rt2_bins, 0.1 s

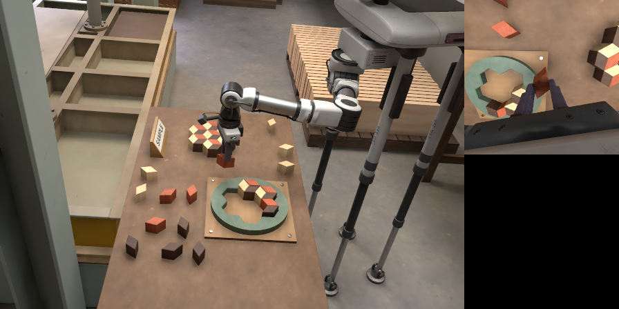R 761 222 126, -1 0 -100, -4 -100 0, 30. Base. Camera 1164 1357 1020, -28 -75 -59, -95 29 9

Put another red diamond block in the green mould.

0 121 145 128 128 128 120 255 128 128 128
